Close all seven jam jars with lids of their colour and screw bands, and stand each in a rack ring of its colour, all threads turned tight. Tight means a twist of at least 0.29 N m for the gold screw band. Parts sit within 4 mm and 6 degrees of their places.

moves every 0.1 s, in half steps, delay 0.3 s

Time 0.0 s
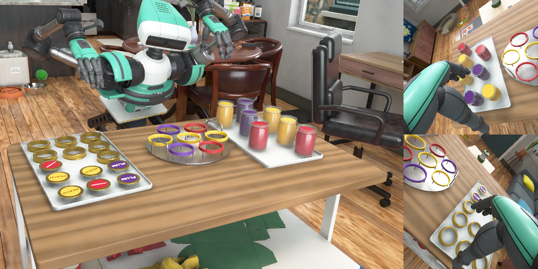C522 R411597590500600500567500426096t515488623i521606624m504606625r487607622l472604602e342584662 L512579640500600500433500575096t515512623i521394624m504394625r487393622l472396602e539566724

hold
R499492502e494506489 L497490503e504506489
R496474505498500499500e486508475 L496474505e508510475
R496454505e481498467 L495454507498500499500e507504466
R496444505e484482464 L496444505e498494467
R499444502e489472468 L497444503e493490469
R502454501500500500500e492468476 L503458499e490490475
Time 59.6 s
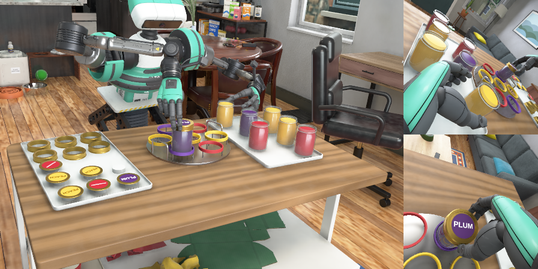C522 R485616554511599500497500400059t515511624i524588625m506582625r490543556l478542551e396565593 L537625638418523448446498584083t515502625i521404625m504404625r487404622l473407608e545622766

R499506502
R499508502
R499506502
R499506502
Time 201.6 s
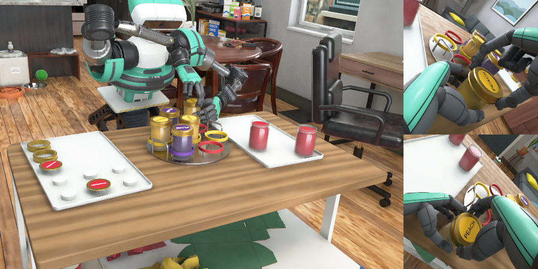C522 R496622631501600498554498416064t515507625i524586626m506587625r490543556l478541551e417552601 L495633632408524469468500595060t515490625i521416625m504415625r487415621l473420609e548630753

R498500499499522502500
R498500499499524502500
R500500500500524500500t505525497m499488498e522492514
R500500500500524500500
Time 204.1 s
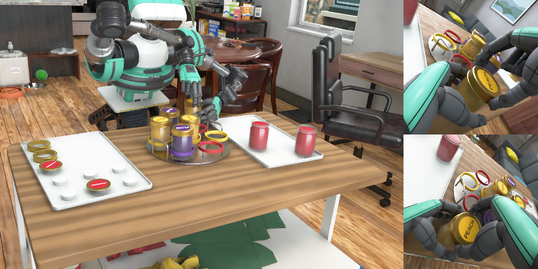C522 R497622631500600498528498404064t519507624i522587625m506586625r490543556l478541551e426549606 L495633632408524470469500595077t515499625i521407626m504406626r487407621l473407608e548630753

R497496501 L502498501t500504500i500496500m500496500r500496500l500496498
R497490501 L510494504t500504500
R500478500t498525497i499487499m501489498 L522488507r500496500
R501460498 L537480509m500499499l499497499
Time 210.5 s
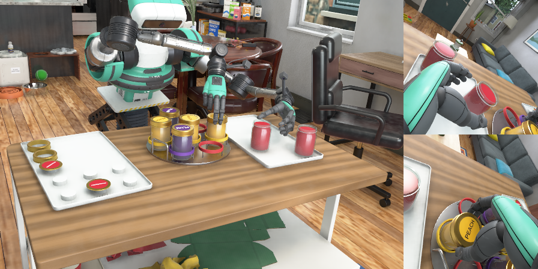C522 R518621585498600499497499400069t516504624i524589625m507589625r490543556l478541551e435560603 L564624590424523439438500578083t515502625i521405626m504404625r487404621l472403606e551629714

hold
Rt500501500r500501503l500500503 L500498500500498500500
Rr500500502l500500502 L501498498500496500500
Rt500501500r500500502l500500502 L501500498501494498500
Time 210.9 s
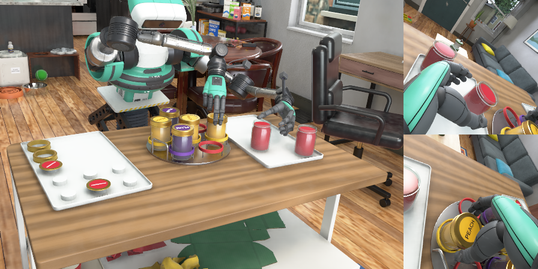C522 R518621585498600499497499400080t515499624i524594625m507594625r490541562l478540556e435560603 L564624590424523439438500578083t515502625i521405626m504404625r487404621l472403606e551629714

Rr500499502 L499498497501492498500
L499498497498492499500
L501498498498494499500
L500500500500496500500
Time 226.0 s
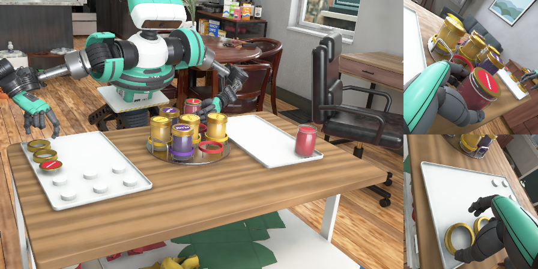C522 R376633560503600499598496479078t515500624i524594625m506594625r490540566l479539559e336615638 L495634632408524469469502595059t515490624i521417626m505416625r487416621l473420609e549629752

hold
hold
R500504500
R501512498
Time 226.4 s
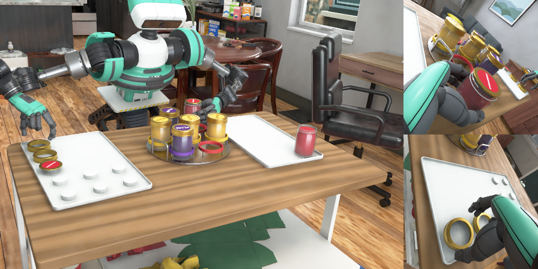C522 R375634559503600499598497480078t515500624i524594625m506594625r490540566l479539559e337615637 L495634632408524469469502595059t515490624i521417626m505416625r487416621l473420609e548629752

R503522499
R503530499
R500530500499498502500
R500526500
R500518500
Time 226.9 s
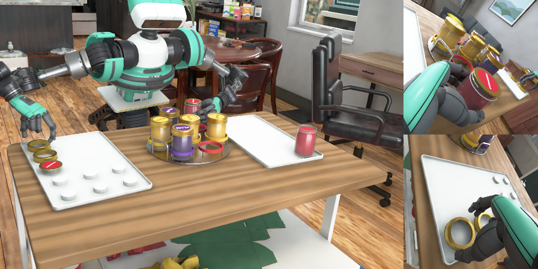C522 R375636559503600499598497479078t515500624i524594625m506594625r490540566l479539559e336615638 L495634632408524469469502595059t515490624i521417626m505416625r487416621l473420609e548629752

R500510500
R500504500
hold
hold
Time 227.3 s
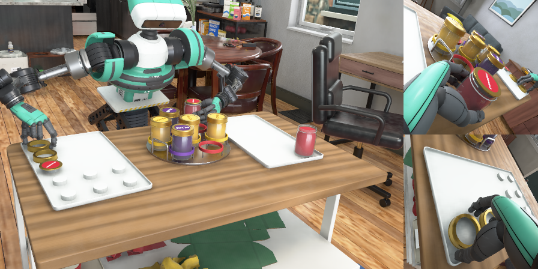C522 R375641559502600499598498480078t515500624i524594625m506594625r490540566l479539559e336616639 L495634632408524469469502595059t515490624i521417626m505416625r487416621l473420609e548629752

Rt500505500i500494500m500494500
Rt500511500i500489500m500489500
Rt500504500i500498500m500498500
Rt500499500i499500500m500499500
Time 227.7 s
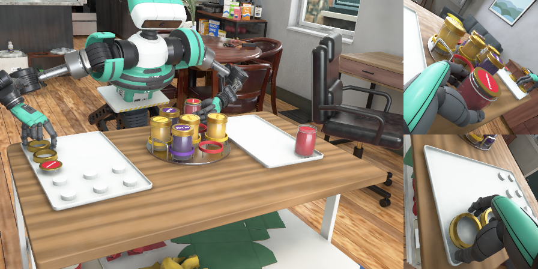C522 R375642559502600499598498480078t515500624i524594625m506594625r490540566l479539559e336616639 L495634632408524469469502595059t515490624i521417626m505416625r487416621l473420609e548629752

Rt500504500i499498500m500498500
Rt500509500i500494500m500494499r500500498l500500498
Rt500514500i500492500m500493499r500500497
Rl501500497
Rt501514500i499493500m500493500r500500497
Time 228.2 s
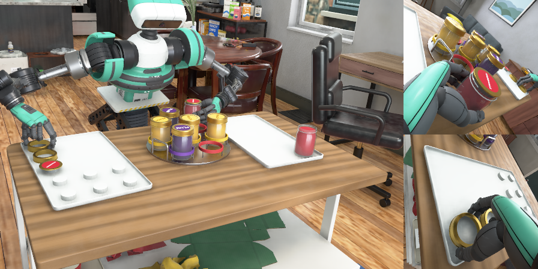C522 R375642559502600499598498480068t515504625i523588625m506588625r490540566l479539559e336616639 L495634632408524469469502595059t515490624i521417626m505416625r487416621l473420609e548629752

Rm500493499r500500497l501501498
Rl500500498
Rr500500497l500500498
hold
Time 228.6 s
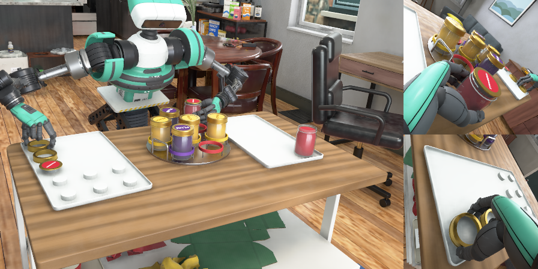C522 R375642559502600499598498480065t515506625i524587625m506587625r490540562l479539556e336616639 L495634632408524469469502595059t515490624i521417626m505416625r487416621l473420609e548629752

R502498501r500501497l500501498
R502492501
R503484502
R516472508500492500500r499501498l500501498e503498488
R531464518500480500500e505496482
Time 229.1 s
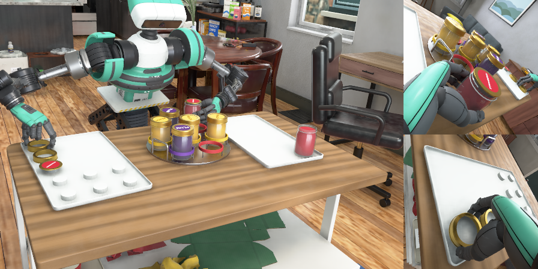C522 R375642559502600499598498480065t515506625i523587625m506586625r490540559l479540553e336616639 L495634632408524469469502595059t515490624i521417626m505416625r487416621l473420609e548629752

R557460534502464501500e504490479
R579460548502450501500r500502499
R595462556502440501500e503464466
R602464560501436498500
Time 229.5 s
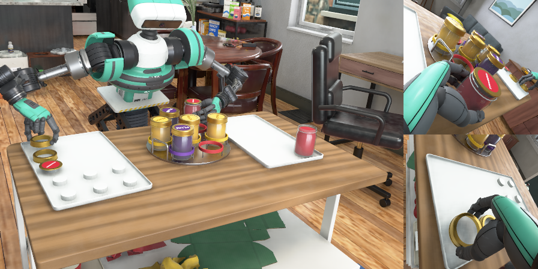C522 R378637561502600499599498486065t515506625i523587625m506586625r490542556l478541551e337615637 L495634632408524469469502595059t515490624i521417626m505416625r487416621l473420609e548629752

R605466562501434498500 Lt501459490m500514497
R607466563503434499500
R607466563502434501500
R607466563501434498500
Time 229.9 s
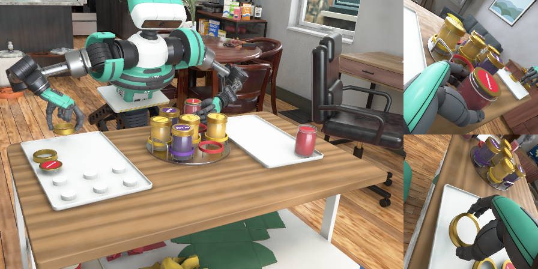C522 R396629571502600499597499525065t515506625i523587625m506586625r490543556l478541551e337609631 L495634632408524469469502595059t515490624i521417626m505416625r487416621l473420609e548629752

R605466562501434498500
R605466562503434499500
R607466563503434499500
R607466563501436498500e589420431
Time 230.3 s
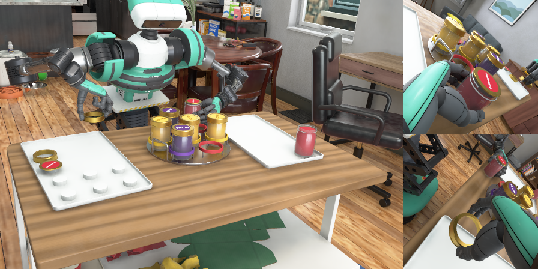C522 R417623584501600500576499565065t515506625i523587625m506586625r490543556l478541551e343599618 L495634632408524469469502595059t515490624i521417626m504416625r487416621l473420609e548629752

R607472563501436498500e602418437
R605476562501434498500e619424443
R607488563501434498500e632432453
R608494564501434498500
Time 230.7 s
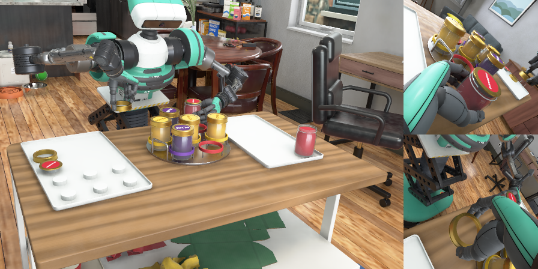C522 R438616596501600501539499592065t515506625i523587625m506586625r490543556l478541551e358585603 L495634632408524469469502595059t515490624i521417626m504416625r487416621l473420609e548629753

R610498565499436497500
R609500567501436498500e657466491
R608500564500434500500e659476507
R607500563500436500500e659484523
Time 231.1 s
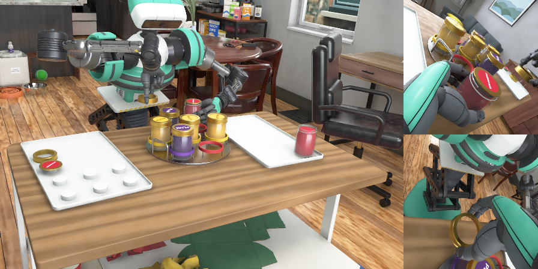C522 R459612609500600502493498600065t515506625i523587625m506586625r490543556l478541551e384570593 L495634632408524469469502595059t515490624i521417626m504416625r487416621l473420609e548629752

R601500562499440497500e647494534
R589500557499446497500e630496545
R567500543499458497500
R544502528500472500500
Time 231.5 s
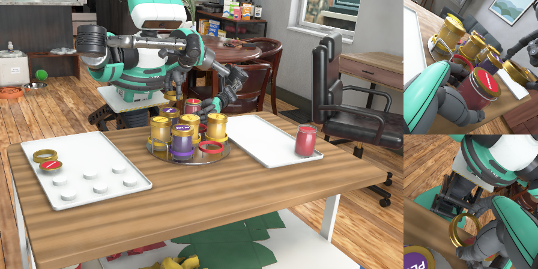C522 R481612622499600502450498586065t515506625i523587625m506586625r490543556l478541551e416565593 L495634632408524469469502595059t515490624i521417626m504416625r487416621l473420609e549629752

R521500511
hold
R500498500499500497500
hold
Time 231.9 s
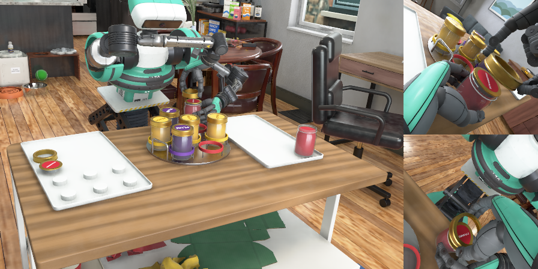C522 R496612631499600502426498567065t515506625i523587625m506586625r490543556l478541551e437565601 L495634632408524470469502595059t515490624i521417626m504416625r487416621l473420609e548629752

hold
R500506500t500516499i500492500m500493500
R500510500498500499500t500517499
R501518498i499491500m500492499
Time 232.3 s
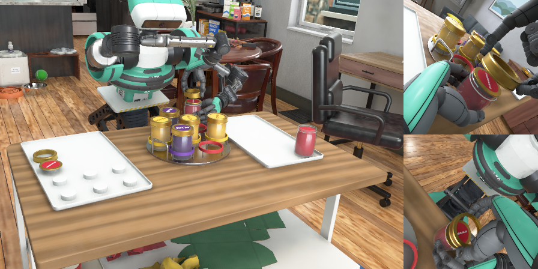C522 R496612631500600502425499566065t515506625i523587625m506586625r490543556l478541551e438565602 L495634632408524469469502595059t515490624i521417626m504416625r487416621l473420609e548629752

R501524498497500501500
R500526500e500504500
R500524500
R500516500501504498500 Lt500459490r501506500l497500500
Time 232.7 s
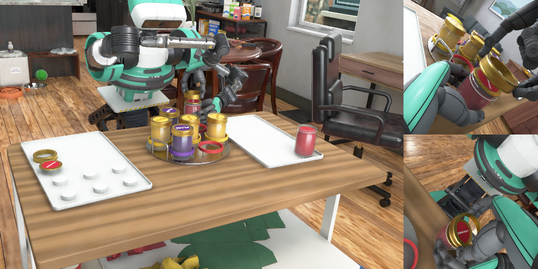C522 R497614631501600501425500566065t515506625i524587625m506587626r490543556l478541551e438566601 L495634632408524469469502595059t515490624i521417626m504416625r487416621l473420609e548629752

R500512500500514500500
R500506500500546500500
R500502500500578500500e446500470
R498500499501604498500e418516457
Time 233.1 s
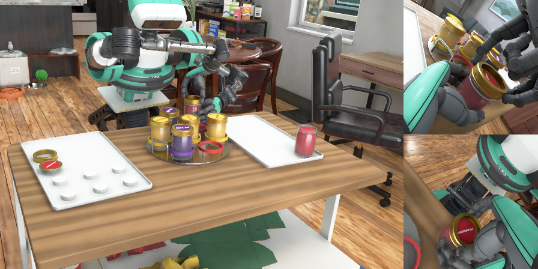C522 R497619631500600501425500567065t515506625i523586625m506586625r490543556l478541551e438567601 L495634632408524469469502595059t515490624i521417626m504416625r487416621l473420609e549629752

R498500499499616497500e403526455
R499500497501622498500e395512464
R499500497501622498500
R499500497501622498500t503516499e394466499
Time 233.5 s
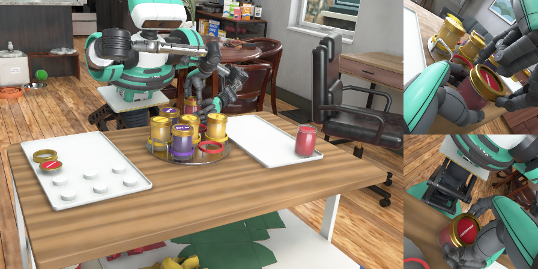C522 R497620631500600500463500593065t514506625i524587625m506587625r490543556l478541551e429569596 L495634632408524470469502595059t515490624i521417626m504416625r488416622l472420609e549629752

R499500497500620500500
R499500497498616499500e422432529
R498500499499610497500e444412547
R498498499499598497500 Ll499500500
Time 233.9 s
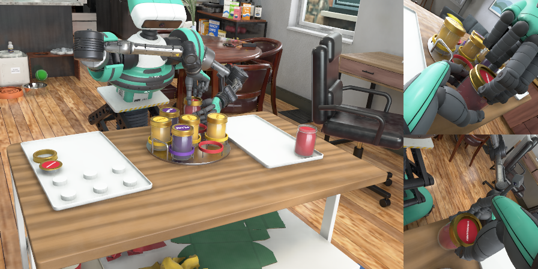C522 R496620631500600500545500590065t514507625i524587625m506587625r490543556l478541551e408568591 L495634632408524469469502595059t515490624i521416626m505416625r488416622l472420609e549629752

R498498499501584498500e490394579
R501498498500576500500e507400585
R498498499499574502500e516432565
R500498500497576501500e520464536
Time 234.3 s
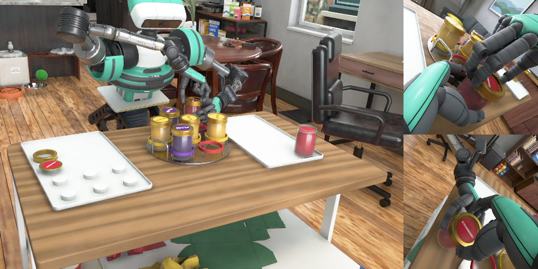C522 R496621631500600500594499534065t516507625i524587625m506587625r490543556l478541551e396552599 L495634632408524470469502595059t515490624i521416626m505416625r488416622l472420609e548629752

R501498498498578499500t499516499e528484516
R501500498500586500500e544498502
R500500500500600500500e569508492
R503500499501614498500e596522487
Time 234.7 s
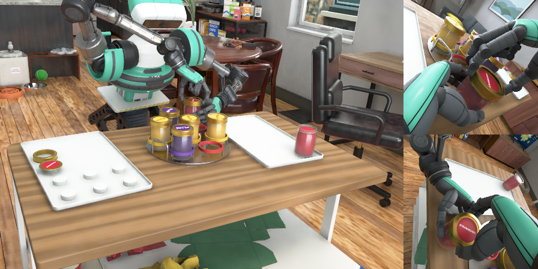C522 R496621631500600500599500483065t517507625i524587625m506587625r490543556l478541551e398538612 L495634632408524470469502595059t515490624i521416626m505416625r488416622l473420609e548629752

R503498499501620498500e612536484
R502498501500614500500e612550484
R500498500500596500500e592540497
R500500500500570500500t501510500i500495500m500496500
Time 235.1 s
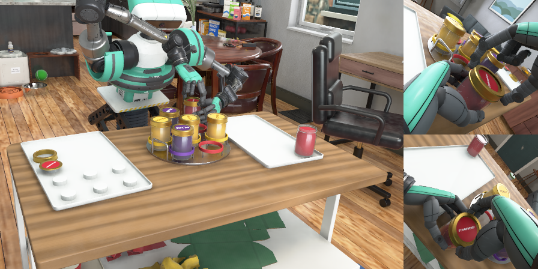C522 R496621631501600500566499425065t516506624i524586626m506586625r490543556l478541551e411539611 L495634632408524470469502595059t515490624i521416626m504416625r488416622l473420609e549629752

R502500501499538502500t501502500i500499500m500499500
R502502501t501499500i500501500m500501500
R500502500t501499500i500502500m500501500
R500502500501492503500t501498500i500502500m500502500
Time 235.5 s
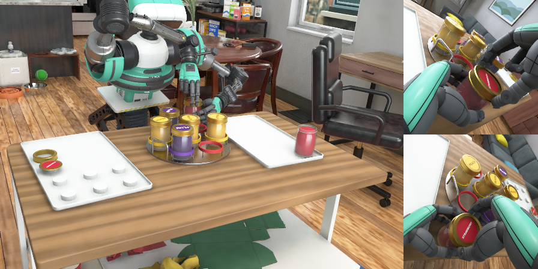C522 R496621631502600500506500400065t514505624i524586626m506586625r490543556l478541551e429546610 L495634632408524470469502595059t515490624i521416626m504416625r488416622l473420609e549629752

R500502500499472502500t501498500i500503500m500503500
R500502500500446500500t501495500i500505500m500506500r500498502l500499501
R498500499500416500500t501497500i500505500r500499504l500499503e427512458
R498498499500394500500r500498507l501498506
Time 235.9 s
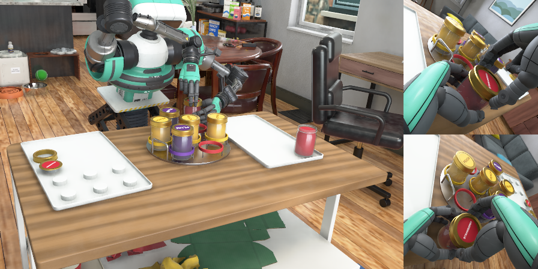C522 R496621631500600499502499400069t514503624i524588626m506588625r490543556l478541551e431546611 L495634632408524470469502595059t515490624i521416626m504416625r488416622l473420609e548629752

R498498499500384500500l500500504e392542443
R499500502500384500500r500499503l500500502
R499500502500386500500r500500502l500500502e402562457
R499500502500388500500r500500502
